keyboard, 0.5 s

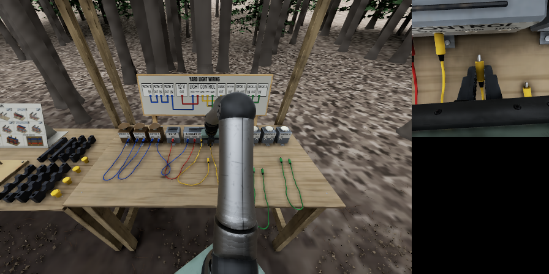R 28 614 693, -1 97 25, 100 0 4, 11. Head -33 39. Camera 665, 0 63 78, 100 0 0

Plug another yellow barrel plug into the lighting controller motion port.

> a9 f1 w16 e2 x11
